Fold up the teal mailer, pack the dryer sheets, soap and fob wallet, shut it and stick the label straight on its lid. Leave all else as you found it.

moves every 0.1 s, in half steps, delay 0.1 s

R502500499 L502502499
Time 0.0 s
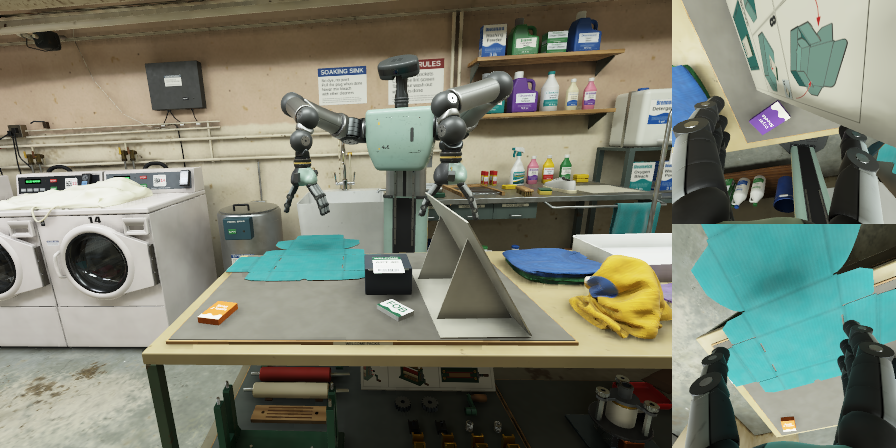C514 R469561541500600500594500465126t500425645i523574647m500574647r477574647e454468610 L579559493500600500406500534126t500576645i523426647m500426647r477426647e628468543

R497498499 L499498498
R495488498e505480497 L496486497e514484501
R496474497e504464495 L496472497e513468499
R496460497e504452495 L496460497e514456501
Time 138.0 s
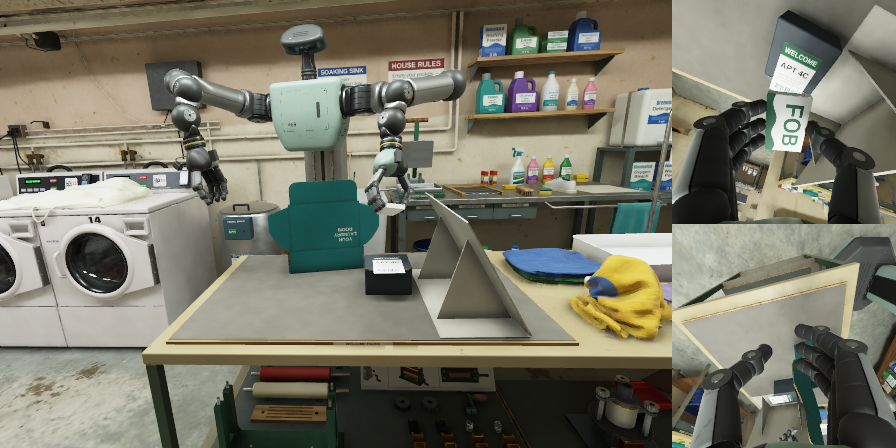C514 R406542497520598497521499598026t500477645i523521646m500521646r477521647e364450567 L531546463491590457596519521043t500533645i523473646m500472646r477472646e592464543

L450498476500510500500 B495494525
L446498472500510500500 B495495525
L444498470500510500500 B495495524
L447498472498510500500e458494462 B496495523
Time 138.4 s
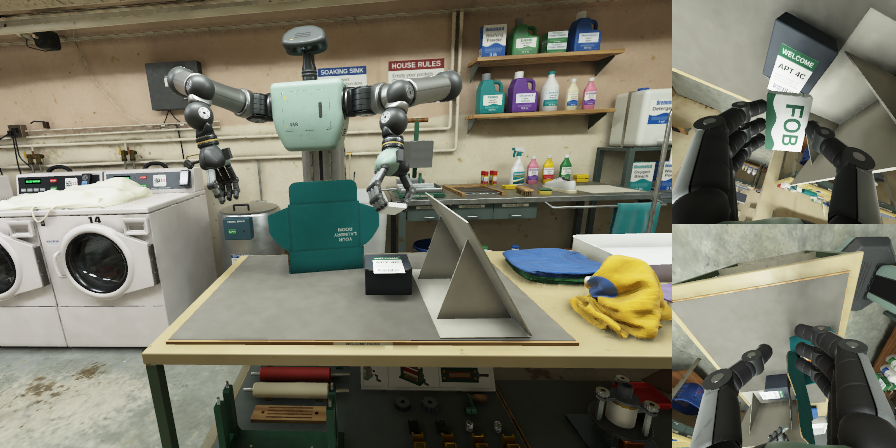C514 R416541495520598498513499599026t500477645i523521646m500521646r477521647e368450561 L533546465491590457596520521043t500533645i523473646m500472646r477472646e590464547

L451496477498508500500 B496495523
L454494477500508500500 B496495523
L454498477500510500500 B495495523
L455498478498508500500 B496495521
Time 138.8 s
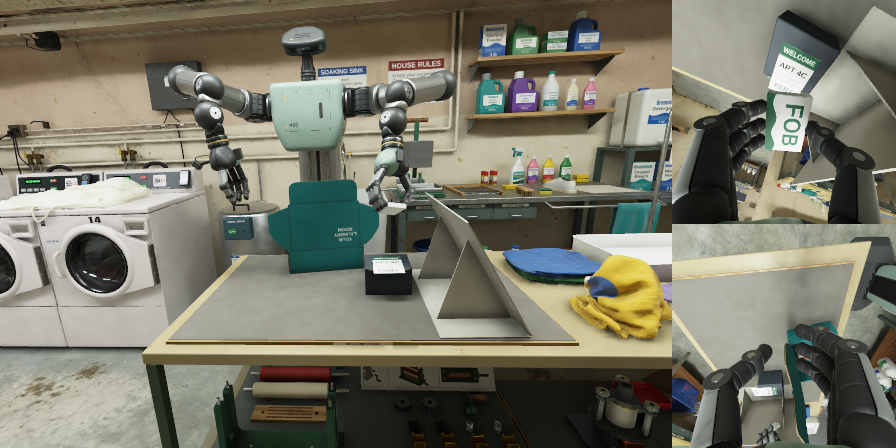C514 R424541494520598500506499600026t500477645i523521646m500521646r477521647e372450556 L533546464491590457596520521043t500533645i523473646m500472646r477472646e586463550

L455498477498508500500 B496495521
L458496478500508500500 B496496520
L458496479500508500500 B496496519
L463496482500508500500 B497496518
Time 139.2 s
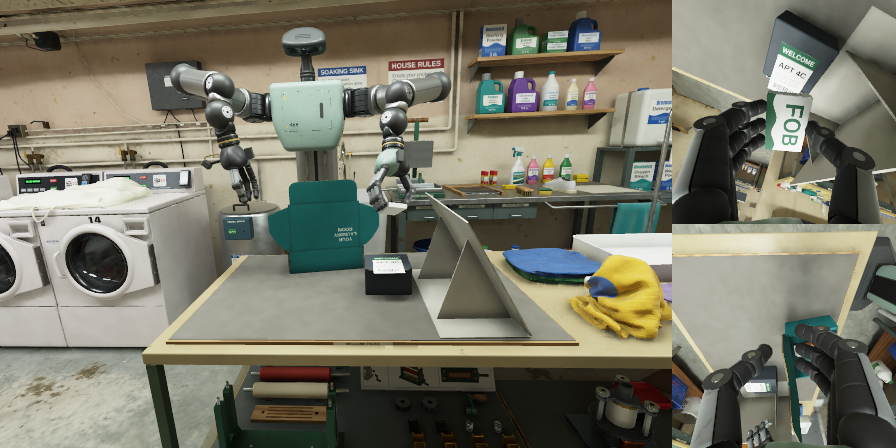C514 R432541493520598501500499600026t500477645i523521646m500521646r477521647e376450552 L533546464491589456596520521043t500533645i523473646m500472646r477472646e583463554

L465498482500506500500 B497496517
L465498483500506500500 B497497516
L466498485500506500500 B497497515
L472498486498506500500 B497497514
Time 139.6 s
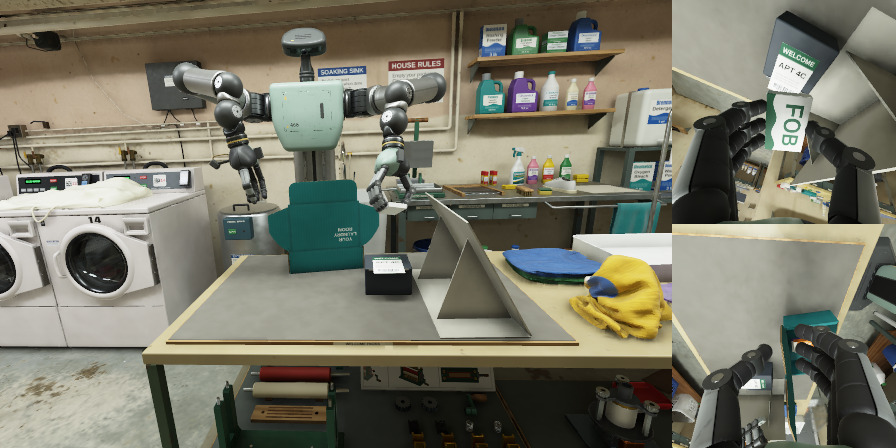C514 R438541492520598502495499600026t500477645i523521646m500521646r477521647e379450549 L533546464491590457596520521043t500533645i523473646m500472646r477472646e580464556

L476498488498504500500 B497497512
L476498490500504500500 B498497511
L478496492500504500500 B498498510
L480498492e476492485 B498498509
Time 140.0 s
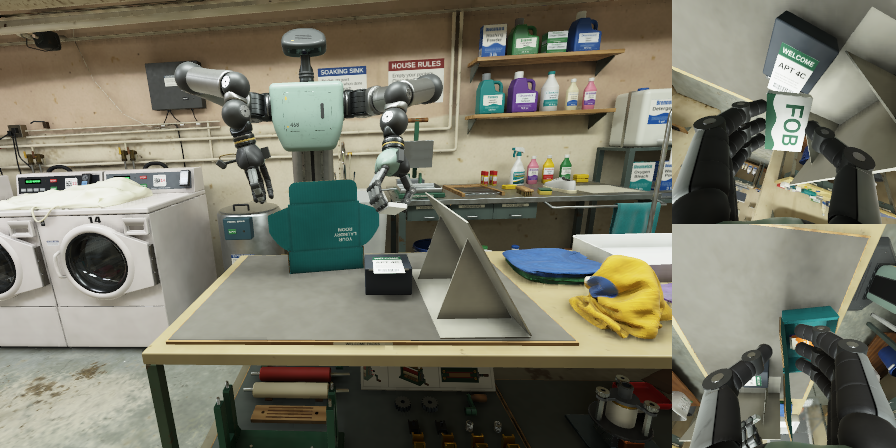C514 R443541493520598503491499600026t500477645i523521646m500521646r477521647e382450546 L533546465491589456596520521043t500533645i523473646m500472646r477472646e577464558

L484498493500502500500e476492485 B498498507
L488496496e482500489 B499499506
L490496498500502500500e484506489 B500499504
B500499503
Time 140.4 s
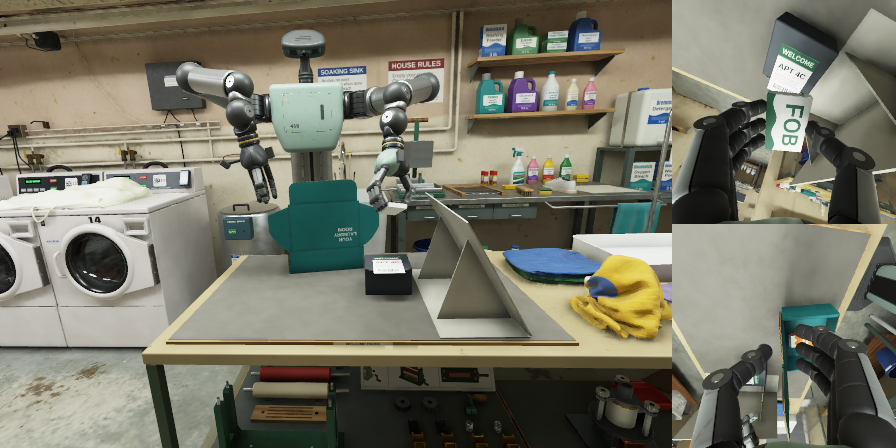C514 R446541493520598503489499599026t500477645i523521646m500521646r477521647e383450545 L533546465491590456595520522043t500533645i523473646m500472646r477472646e575463559

L498500500
L498498502
hold
hold
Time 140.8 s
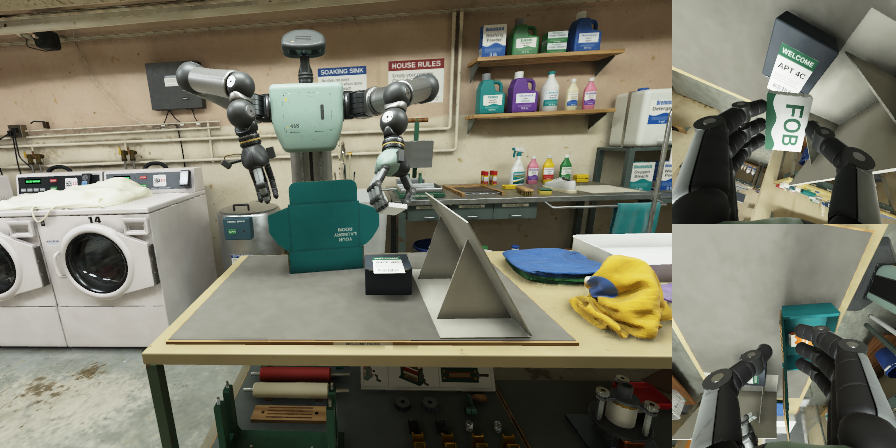C514 R446541492520598503488499599026t500477645i523521646m500521646r477521647e383450545 L533546464491590456595520522043t500533645i523473646m500472646r477472646e575463559

hold
L503488550508506496500
L509478601516512493500
L511470623518514493500
L511472623518514493500e540474536
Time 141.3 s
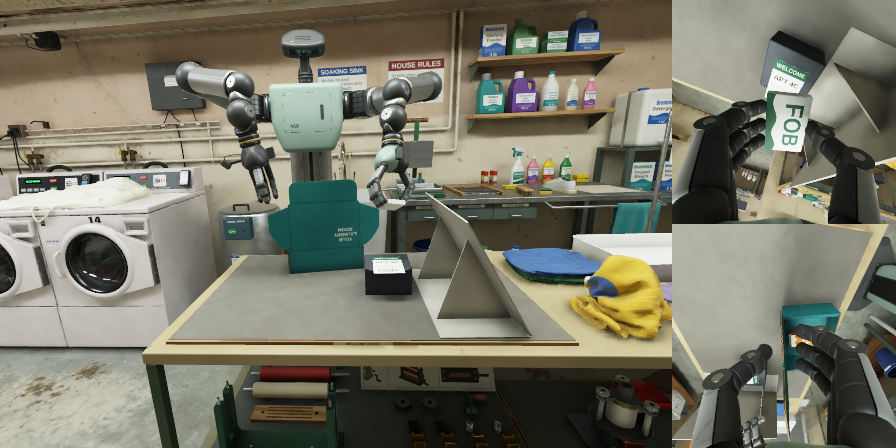C514 R446541492520598503488499599026t500477645i523521646m500521646r477521647e383450545 L534544474492592462597517519043t500533645i523473646m500472646r477472646e580461563

L506480614518514493500e527474527
L494488612520512493500
L471510597518508495500
L444530579516504497500
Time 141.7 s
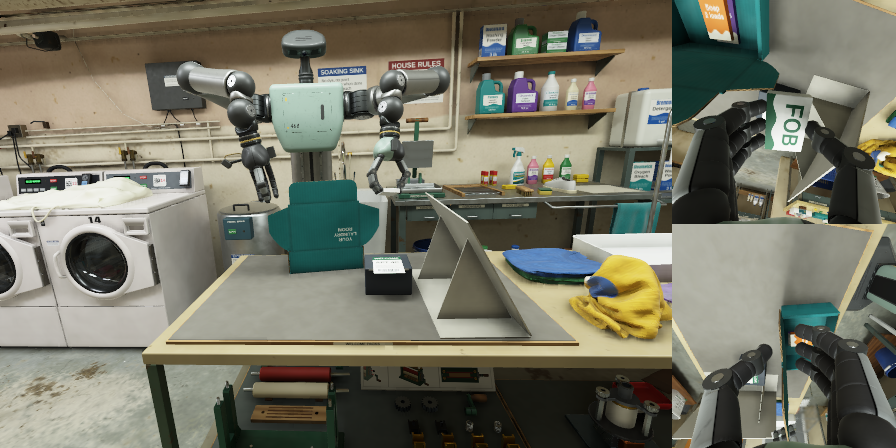C514 R446541493520598503488499599026t500477645i523521646m500521646r477521647e383450545 L535540500493597475599510511043t500533645i523473646m500472646r477472646e588456571

L424548570514502497500
L411558563514500497500
L407558545512500497500
L407556525512500497500e415524439
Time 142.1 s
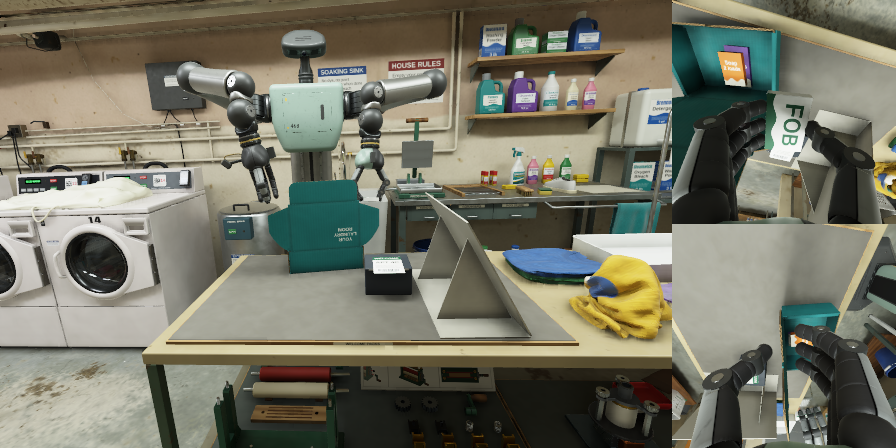C514 R446541493520598503488499599026t500477645i523521646m500521646r477521647e384450545 L520549515495599485599506510043t500533645i523473646m500472646r477472646e582460565

L406556501512500497500
L405554483510500497500
L405556477512500497500e381524450
L413556473510500497500e378514459
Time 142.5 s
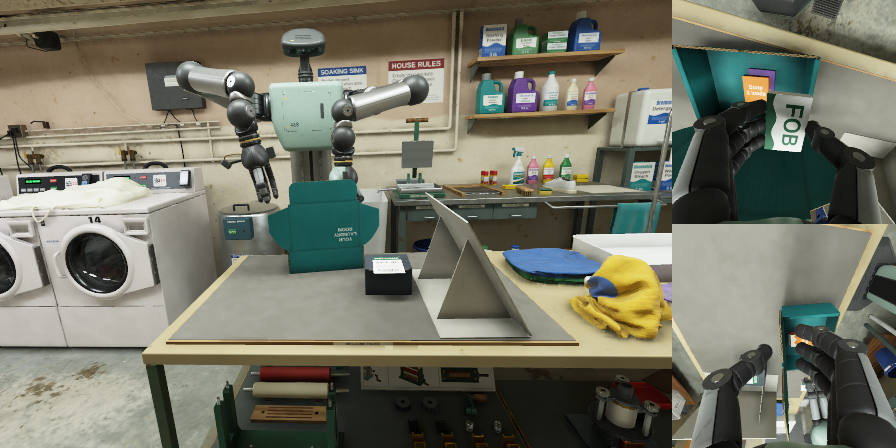C514 R446541493520598503488499599026t500477645i523521646m500521646r477521647e384450545 L500562516498600494599503511043t500533645i523473646m500472646r477472646e562466552

L439564479506500498500e405526475
L464574490e441546489
L488576499500500500500
L500572502
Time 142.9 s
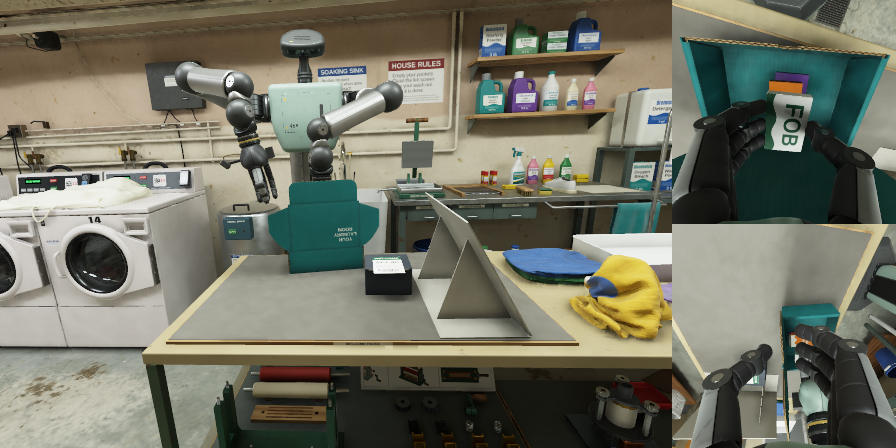C514 R446541492520598503488499599026t500477645i523521646m500521646r477521647e383450545 L485576511500600500599500511043t500533645i523473646m500472646r477472646e542472547

L504554502
L504534502t500493499i500504499m500504500r500503500
L500514502t500497500i500502500m500501500r500501500e496520502
L500502502t500501500i500499500m500499500r500499500
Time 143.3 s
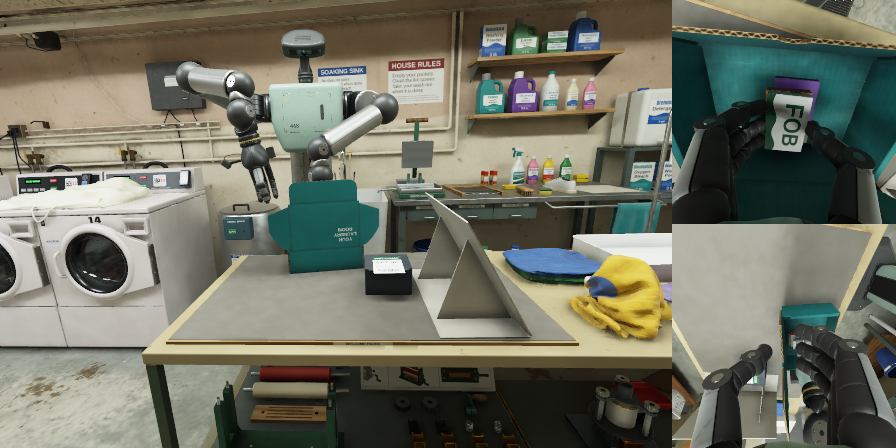C514 R446541492520598503488499599026t500477645i523521646m500521646r477521647e383450545 L486589511500600501599500511043t500533645i523473646m500472647r477471646e538480547

hold
Lt500501500i500499500m500499500r500499500
Lt500501500i500499500m500499500r500499500
Lt500503500i500497500m500497500r500497500
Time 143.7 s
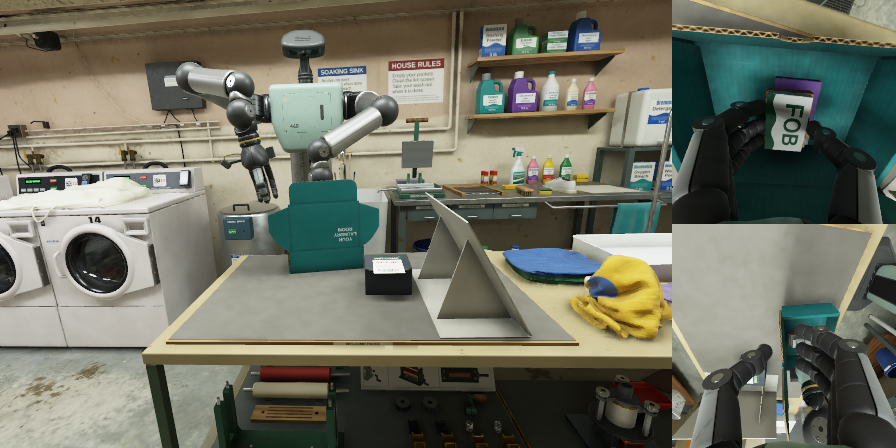C514 R446541493520598503488499599026t500477645i523521646m500521646r477521647e383450545 L485590511500600500599500511047t500535645i523471647m500471647r477470647e539481547

Lt500507500i500492500m500492500r500493500
Lt500506500i500492500
Lt500503500r500495500
Lt500500499
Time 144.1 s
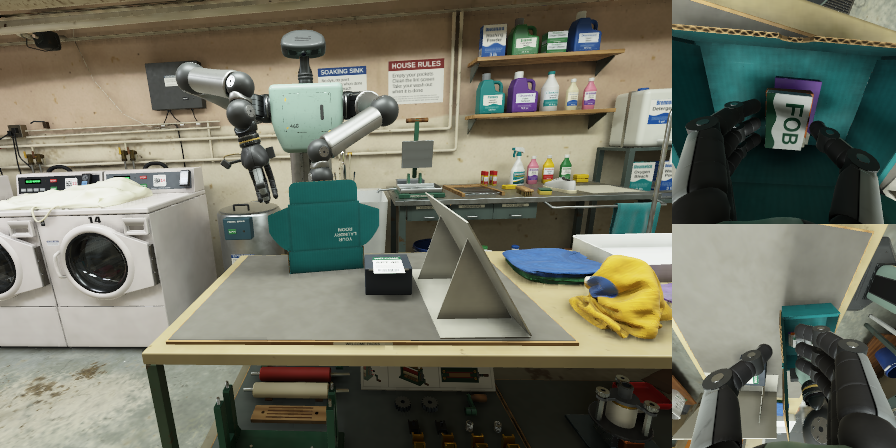C514 R446541493520598503488499599026t500477645i523521646m500521646r477521647e383450545 L485590511500600500599500511058t500540645i523465647m500464647r477464647e539481547

Lt500499500
Li500499500
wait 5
L502492502
L502456502
L502418506498502500500t500498500i500502500m500502500r500502500
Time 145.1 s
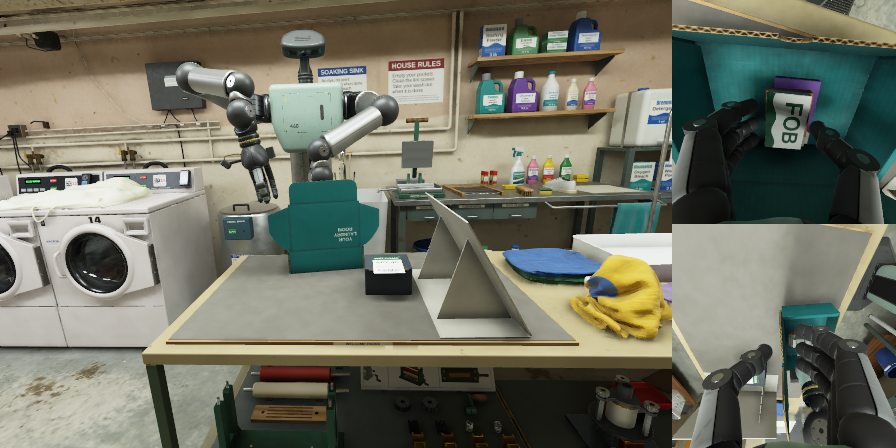C514 R446541493520598503488499599026t500477645i523521646m500521646r477521647e383450545 L486588511500600500599500511059t500540645i523463647m500463647r477463647e539481547

L513400519498514502500t500495500i500505500m500505500r500505500
L528406536498530504500t500491500i500509500m500509500r500509500
L542414544496548504500t500489500i500511500m500511500r500511500
L554422545494562506500t500488500i500512500m500512500r500512500e583438528
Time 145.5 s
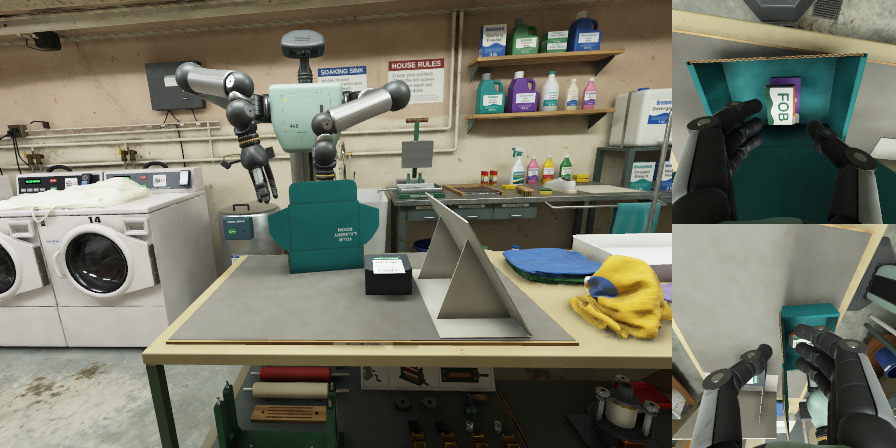C514 R446541493520598503488499599026t500477645i523521646m500521646r477521647e383450545 L489568516498600498600502495048t500534645i523468647m500469647r477469647e549469548

L565428529492572508500t500497500i500501500m500502500r500501500e590440539
L573430512492580508500t500494498i500503499m500503499r500503499e592444547
L581436490492584508500t500497500i500503500m500503500r500502500
L586444473492584508500t500499500i500501500m500501500r500501500
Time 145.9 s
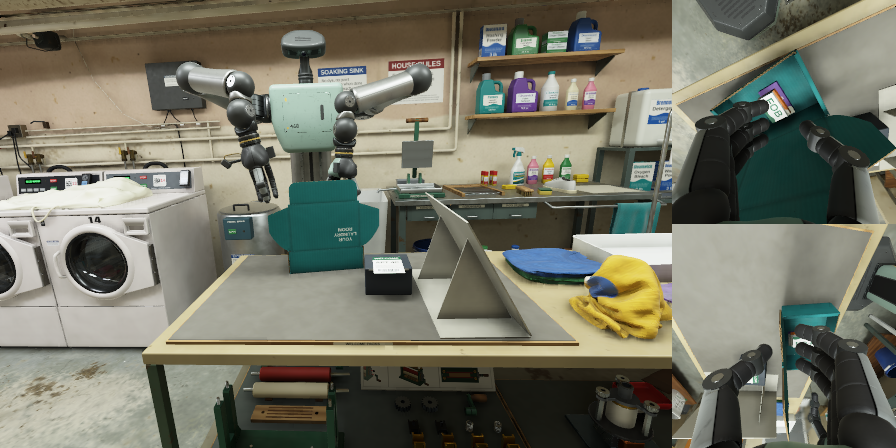C514 R446541493520598503488499599026t500477645i523521646m500521646r477521647e383450545 L503552520490599494582505443033t500526645i523475646m500475646r477475646e568456556

L579456454492582508500t500496500i500502500m500502500r500502500
R500500502 L571468440492580508500t500499500r500501500
R504510498 L564486423492572506500i500501500
R508518494500502500500 L557494415492564506500t500496499i500503500m500503500r500503500e469488480
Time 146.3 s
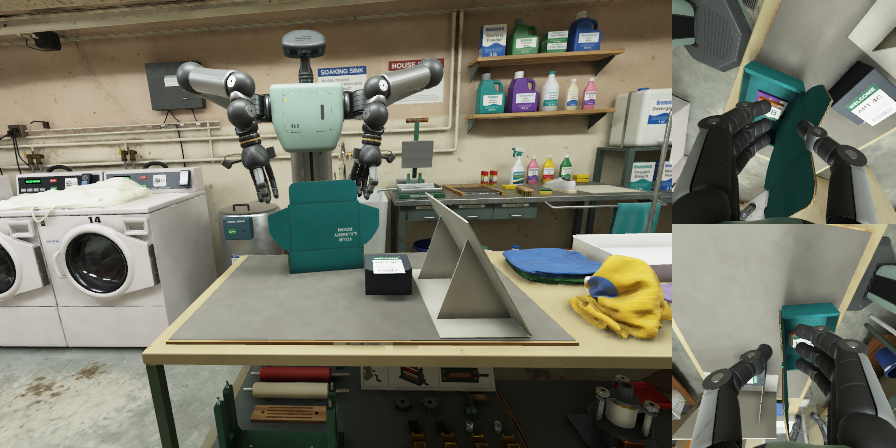C514 R447541493520598503488499599026t500477645i523521646m500521646r477521647e384450545 L520544509482598497535504406029t500524645i523477646m500478647r477477646e580451565

R506514496 L535498440494542504500t500499500i500502500m500501500r500502500
Lt500497500m500501500
R498498506 L500498504t500500501
hold
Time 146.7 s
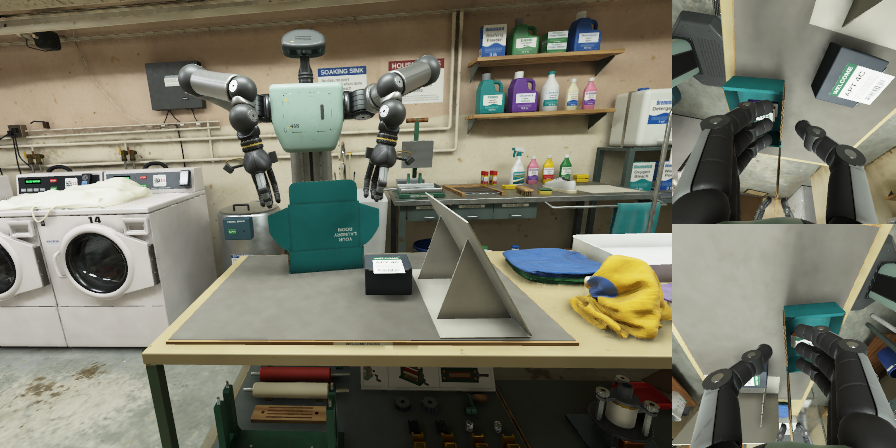C514 R448544491520598503489499599026t500477645i523521646m500521646r477521647e385452544 L526544499479598499511501401025t500522645i523479646m500479646r477479646e576449563

Lt500501500
hold
R498498500 L498498502
R496496500 L494496504
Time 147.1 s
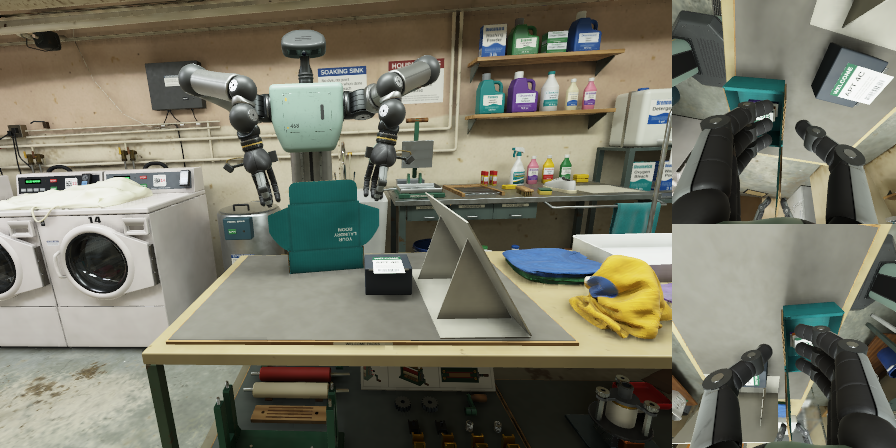C514 R448544492520598503489499599026t500477645i523521646m500521646r477521647e385452544 L526544499479598498511501401026t500523645i523479646m500479646r477479646e576449563

R494494502 L492494504
hold
hold
hold
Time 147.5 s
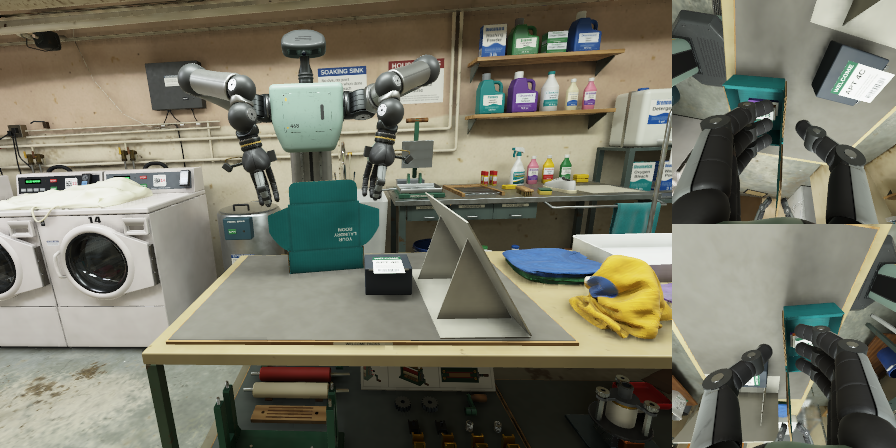C514 R447543491520598503489499599026t500477645i523521646m500521646r477521647e385452544 L525543499479598498511501401026t500523645i523479646m500479646r477479646e576449563

hold
R508528504 L496526504
R514556505 L492554504
R516570505 L490568503502498498500
R516564503500500498500t500502500i500499500m500499500r500498500 L490562501t500499500i500501500m500501500r500501500
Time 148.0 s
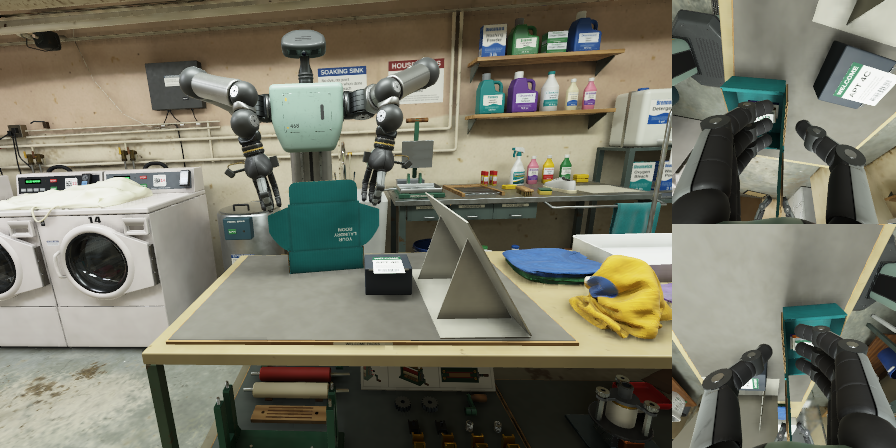C514 R449549492520598503489499599026t500477645i523521646m500521646r477521647e386455543 L525549499479598498511501401026t500523645i523479646m500479646r477479646e575452561

R508536502t500505500i500496500m500495500r500495500 L492536502t500495500i500505500m500505500r500504500
R502510506 Lr500504500
Rt500505500i500496500m500495500r500495500 Lt500495500i500505500m500505500r500504500
Rt500505500i500496500m500495500r500495500 Lt500495500i500505500m500505500r500504500
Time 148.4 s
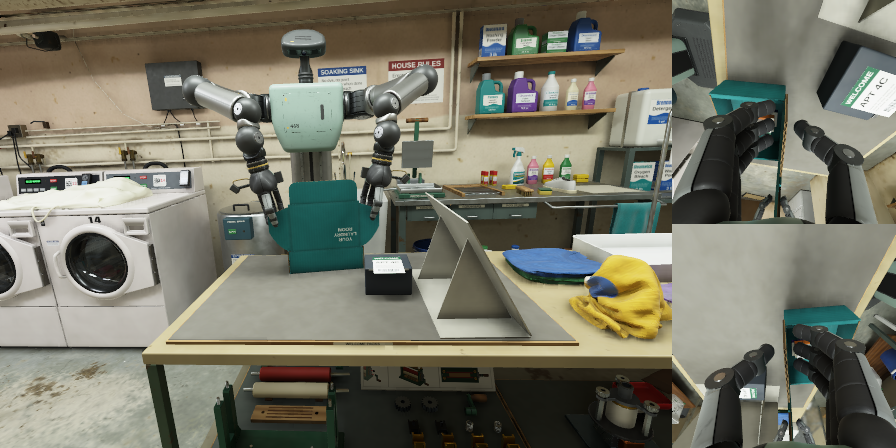C514 R451559492521598504489499599020t500480645i523518646m500518646r477517647e388461542 L523558499480598499512502401020t500520645i523482646m500482647r477481646e573457559

Rt500505500i500496500m500495500r500495500 Lt500495500i500505500m500505500r500504500
R498498500t500505500i500496500m500495500r500495500 Lt500495500i500505500m500505500r500504500
Rt500505500i500496500m500495500r500495500 Lt500495500i500505500m500505500r500504500
Rt500505500i500496500m500495500r500495500 Lt500495500i500505500m500505500r500504500
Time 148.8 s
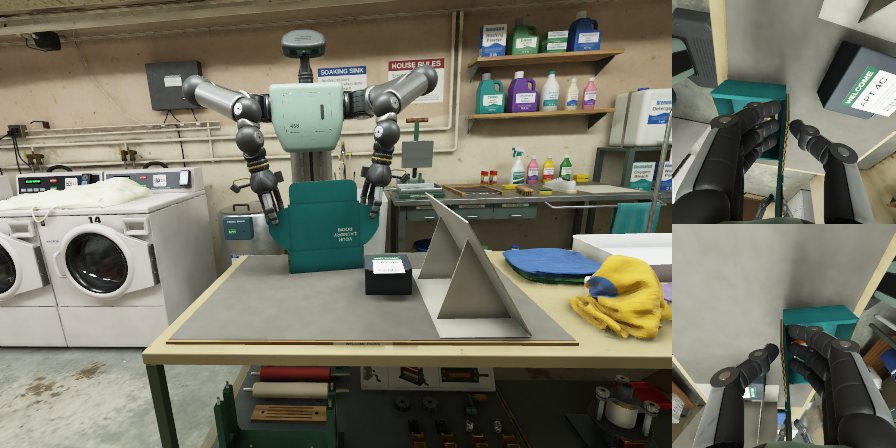C514 R451558492521598503489499599009t500485645i523514646m500512647r477512647e388461542 L523558499480598499512502401009t500515645i523488647m500488647r477486646e574457559

Rt500505500i500496500m500495500r500495500 Lt500495500i500505500m500505500r500504500
Rt500505500i500495500m500495500r500495500 L500498504t500498500i500505500m500505500r500505500
Rt500501500i500495500r500499500 Lt500501500i500504500r500505500
Rt500500499i500495500m500500499 Li500500499m500500499r500505500
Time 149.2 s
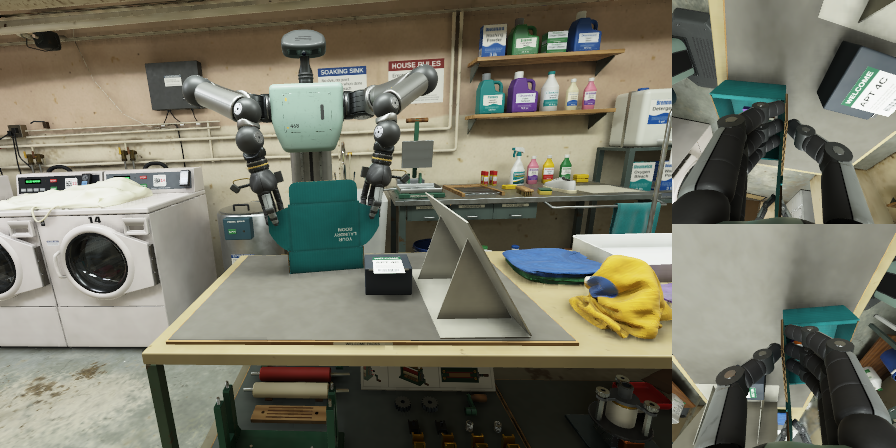C514 R451558492521598503489499599000t500490645i523509646m500508647r477508647e388461542 L523558499480598499512502401001t500511645i523493647m500493647r477490646e574457559

Rt500505498i500499500m500497499r500496499 Lt500495498i500502499m500503499r500501499
Rt500514494i500496498m500493497r500492497 Lt500486494i500505497m500506497r500504497
Rt500521490i500493496m500489496r500488495 Lt500480490i500510496m500510496r500507496
R500498504502504500500t500522489i500491495m500488495r500487494 L498498504502496500500t500479489i500512495m500512495r500509496
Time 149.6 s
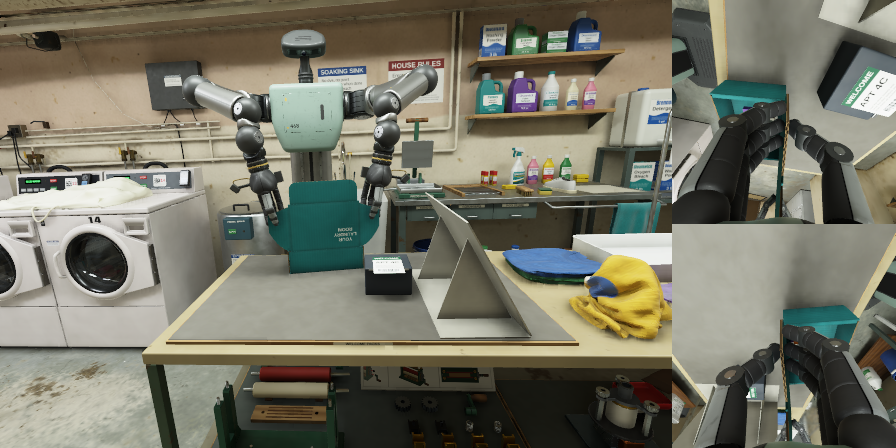C514 R451558492521598503489499599000t500490645i523507647m500507647r477507647e388461542 L523558499480598499512502401000t500511645i523494646m500494647r477493646e574457559

R499498512506526500500i500490495 L495498512506474502500
R501498520512550501500t500520489 L493496520512450505500
R503498524514562499500 L491496524514438505500
R507498524516564495500i500491496 L489498521514438507500i500509496
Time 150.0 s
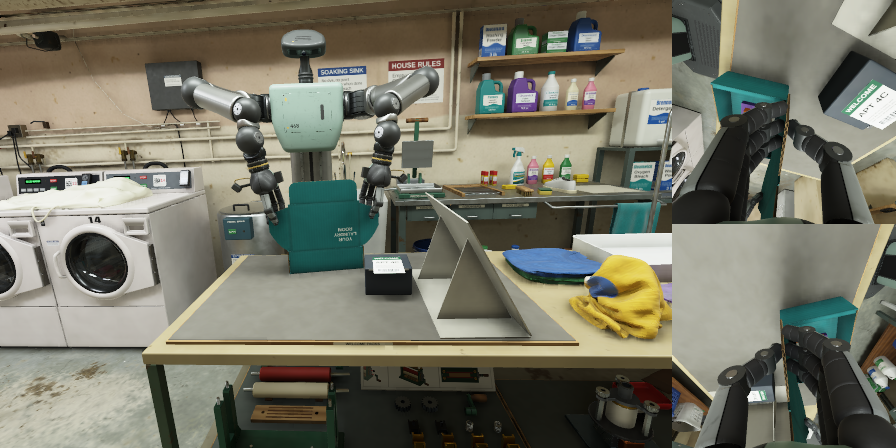C514 R451558494521598504508494599000t500492645i523507646m500507647r477507647e386462542 L523558501478598500531507405000t500510644i523496646m500495647r477493646e576459560

R509498523516564493500 L485498519514438509500e514518509
R511498523514564493500 L483498517511436511500
R513500521513562491500 L479498517509436511500
R515500521513562489500 L479498517509436513500
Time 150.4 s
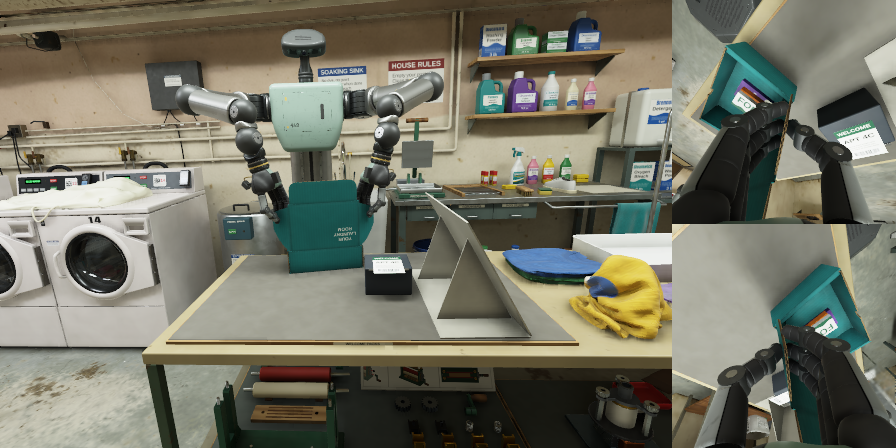C514 R452558498527596503553482583000t500492645i523507646m500507647r477507647e380467544 L520558505473596498570518431000t500510644i523496646m500495647r477492646e581462564

R517500519511564487500e469526512 L477498513507438514500t500481490m500512494r500511495
R519502517507564486500 L475500513503438516500
R519502517503562486500 L473500513497438516500e529524528
R519504519497562484500 L475502517491438516500e528524530
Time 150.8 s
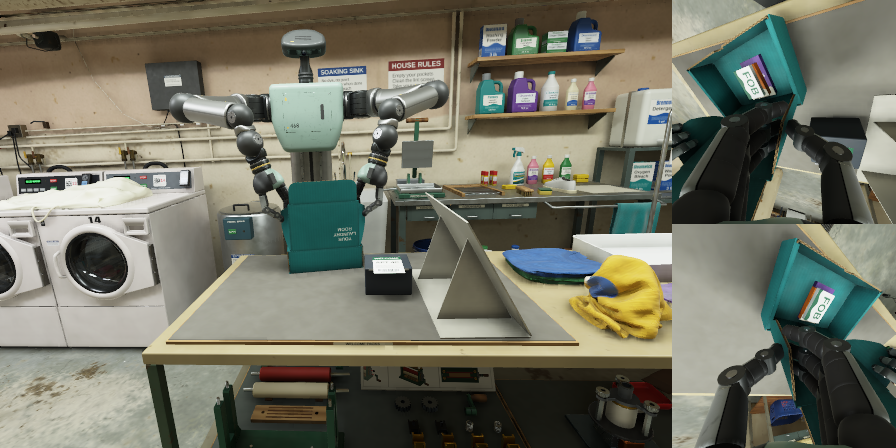C514 R456558502535594496583471548000t500492644i523507646m500507647r477507647e372473548 L516558508467594488592528472000t500509644i523496646m500495647r477493646e587468569

R515512527483554483500t500519490i500490495m500487494r500486493 L475510523479446513500e532530536
R510518535469544484500 L478516531466458508500
R506526542457528488500 L482524541454474504500
R502534546447512489500 L484532543446490501500
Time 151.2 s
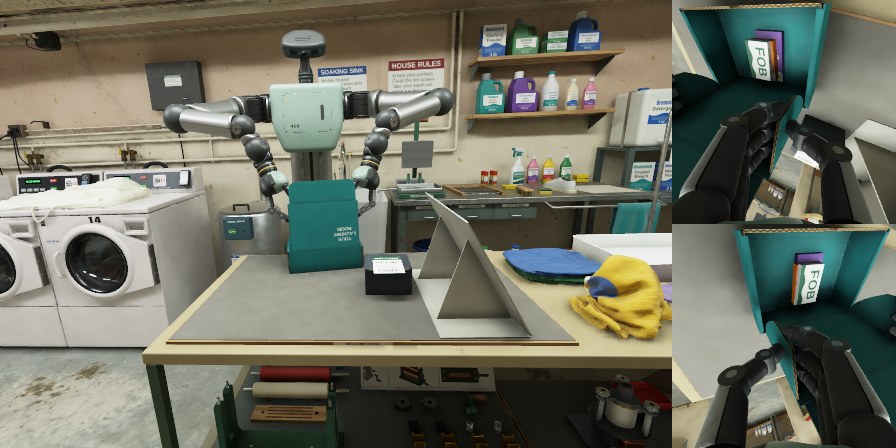C514 R460560507539587469592464516000t500493644i523508646m500507647r477507647e362481554 L512560512469587461593535505000t500509644i523495646m500494647r477493646e595474577

R498536540450504491500e450580565 L490534540450496499500i500511495e528576570
R494534532460502496500t500518491i500487495r500487494e462580566 L494530530460498498500t500482492i500513494r500509496e521578563
R497530522466498498500e477572559 L497526520466502496500e509572553
R497532522466498498500e487572557 L497528520466502496500e500574546
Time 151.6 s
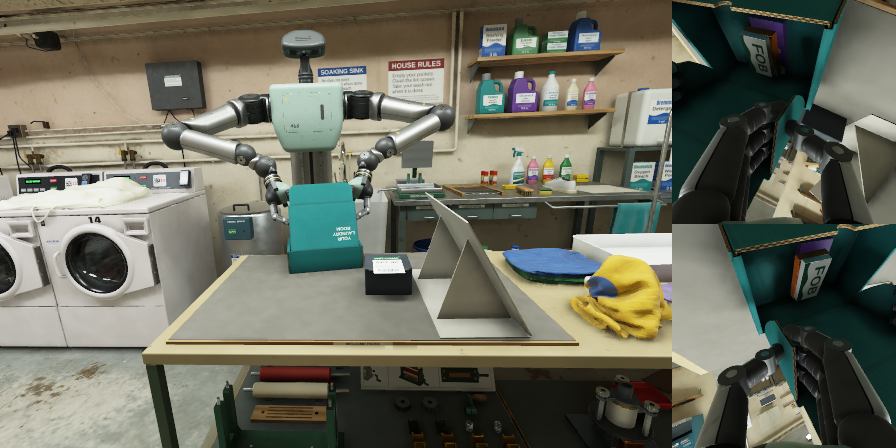C514 R460565514542569441591464522000t500493644i523509647m500507647r477506647e353496566 L510566519473569433594535498000t500509644i523494647m500494647r477493646e601488590

R495532520466498498500e499576552 L497528520464502496500e486580537
R495536520464498498500e513582551 L499530518462502494500e476588533
R495540520460498498500e523584551 L501534518460502494500e468592534
R495538518460498500500e530574546 L501532516462500494500e462582528
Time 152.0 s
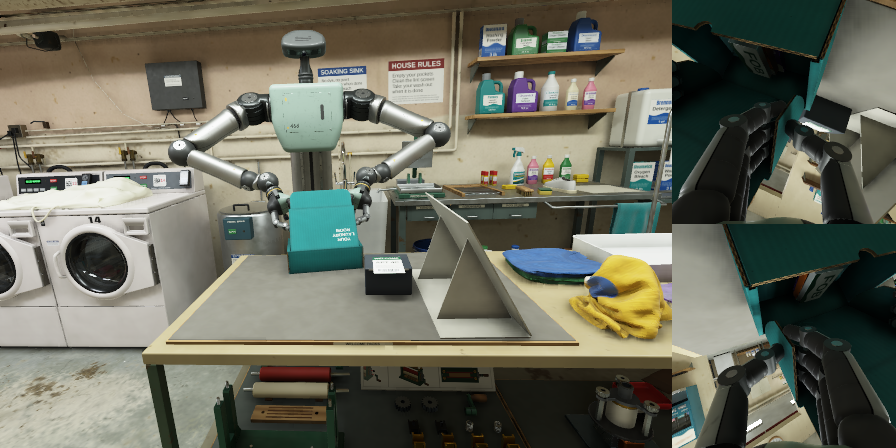C514 R459571518543552427590468531000t500493644i523508647m500507647r477506647e352512578 L510571523474553419595531489000t500509644i523494647m500494647r477493646e599505599

R495526512474498501500 L499520512474500495500t500483491m500514493r500510495
hold
R500504504496500500500 L500500500496500500500
R500504504
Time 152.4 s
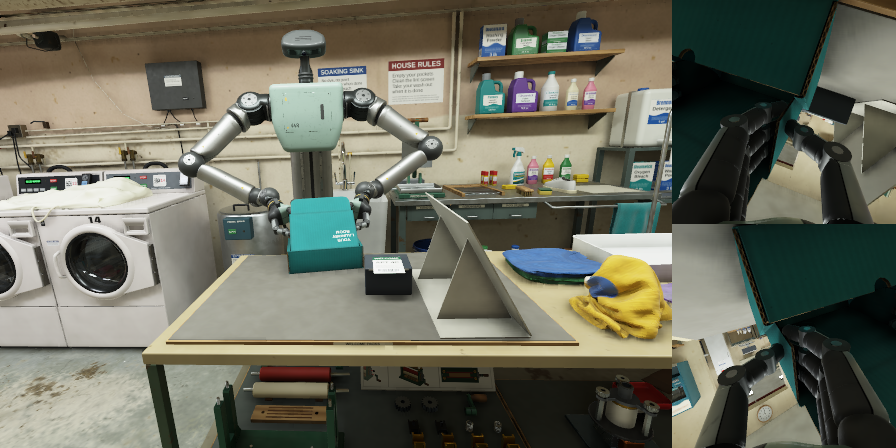C514 R458576520544538419589474536000t500493644i523508647m500507647r477507648e356521584 L510576525475538411595525484000t500509644i523495647m500494647r477492647e594515603

L498498502t500483492r500512494
Lt500487494i500509496m500512495r500510496
Lt500495498i500503498m500504498r500504498
Rt500517491i500489494m500486493r500485492 Lt500500499i500499500m500499500r500499500
Lt500501500
Li500499500r500499500
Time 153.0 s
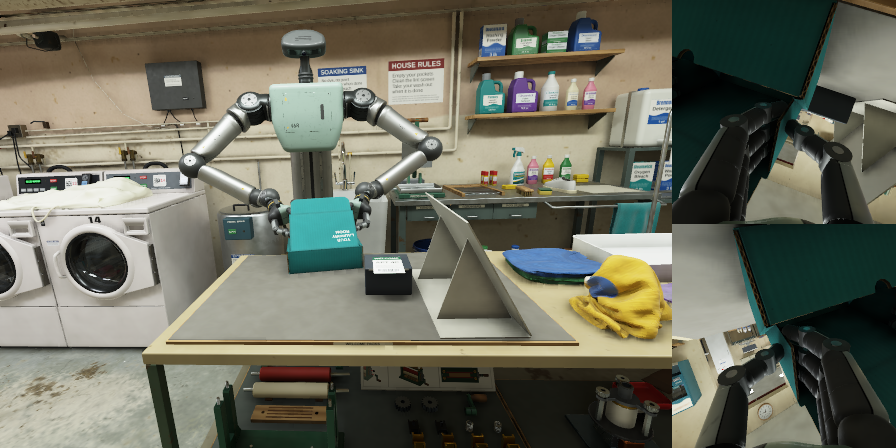C514 R458576520544537418589473536000t500492644i523507647m500507647r477507648e356522584 L510576525475538411595525484000t500510644i523494647m500492647r477490647e594516603

Lt500501500i500499500m500499500
Lt500502500i500497500m500497500r500498500
Lt500507500i500492500m500492499r500495499
Lt500512500i500489500m500490499r500491499
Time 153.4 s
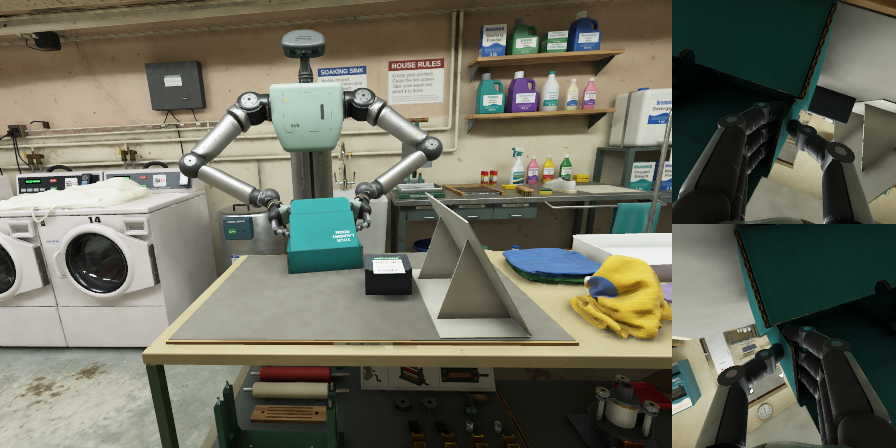C514 R458576520544537418589474536000t500492644i523507646m500507647r477507647e356522584 L510576525475538411595526484004t500513645i523492647m500491647r477489647e594516603

Lt500512500i500490500r500493500
Lt500508500
Lt500501500r500498500
L500498506t500498500
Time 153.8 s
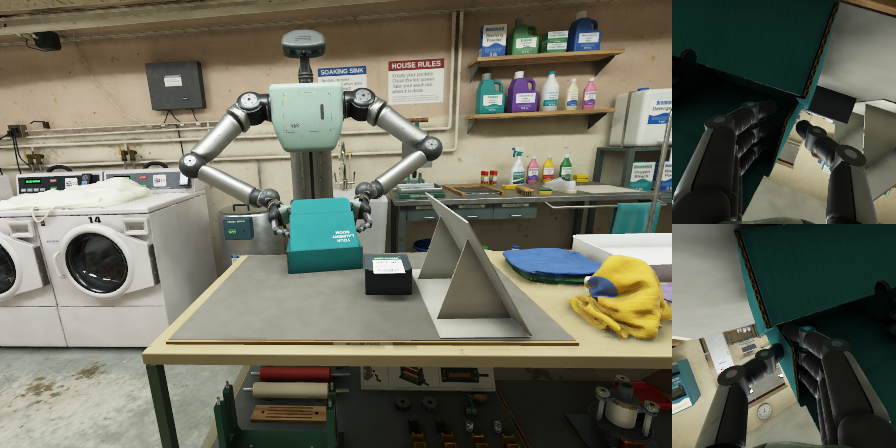C514 R458576520544537418589474536000t500492644i523507646m500507647r477507647e356522584 L510576525475538411595526484024t500524645i523482647m500482646r477482647e594516603

L496488536t500497500
L496476568500502498500t500499500i500501500m500501500r500502500
L522470567504510494500t500497500i500505500m500504500r500505500
Rt500516492i500488494 L552466547509520488500t500496500
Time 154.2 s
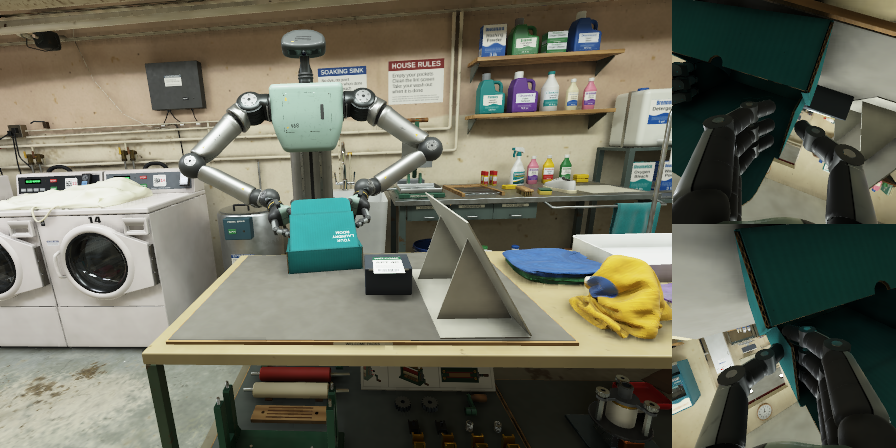C514 R458576520544537418589474536000t500492644i523507646m500507647r477507647e356522584 L509573534473539412595525482022t500521645i523482647m500482646r477482647e595516606

L567464518513528485500t500496500i500505500m500505500r500505500
L572464498519534483500t500496500i500505500m500505500r500505500
L553466477521536481500t500496500i500505500m500505500r500505500
L522470461521538479500t500496500i500505500m500505500r500505500
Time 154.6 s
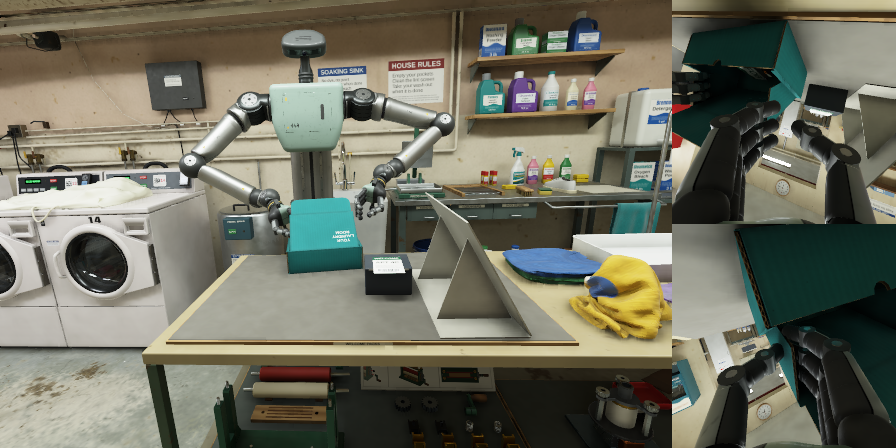C514 R458576520544537418590474536000t500492644i523507646m500507647r477507647e356522584 L523565537461551423592517465012t500517645i523488647m500487646r477488647e610492616

L501474450521538479500t500496500i500505500m500505500r500505500
L495474442523538477500t500496500i500505500m500505500r500505500
L486470433525542473500t500496500i500505500m500505500r500505500
L476470425530548470500t500496500e457476364
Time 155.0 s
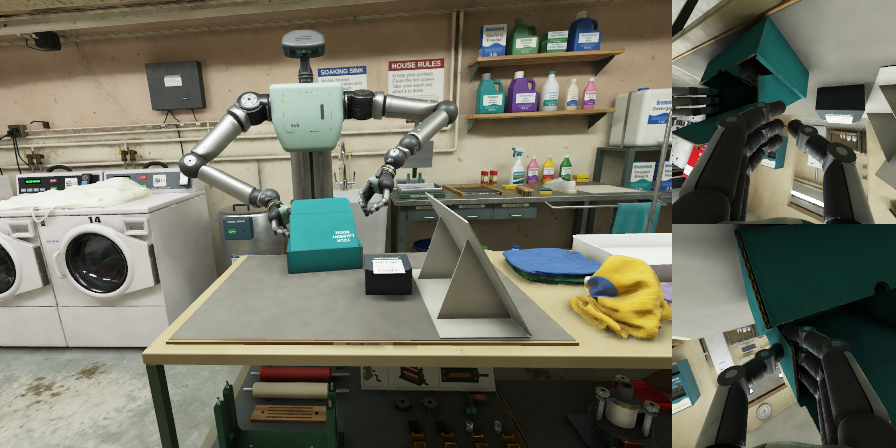C514 R458576520544537418590474536000t500492644i523507646m500507647r477507647e356522584 L523560526452569445581510442002t500513645i523493647m500493647r477493647e611481613

L458476422528546471500t500496500e436476344
L436492424521536477500t500496500
L413510433517528483500t500495500
R500498502 L403520441515524487500t500498499i500502499m500503499r500501499
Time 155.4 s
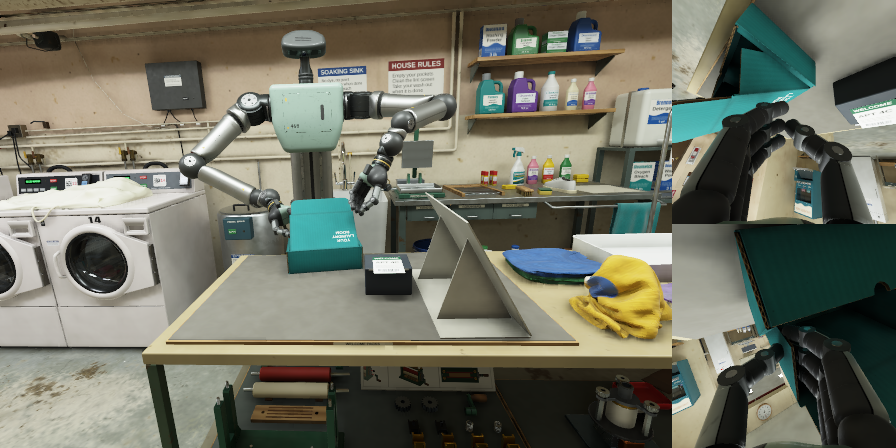C514 R458576520544537418590474536000t500492644i523507646m500507647r477507647e356522584 L513558510453584474562510422000t500510645i523496647m500494647r477496647e599477584

L403526447513522487500t500497498r500502499
L401528447511522487500
L399526447511522487500t500497499r500501500
L400528451511520487500
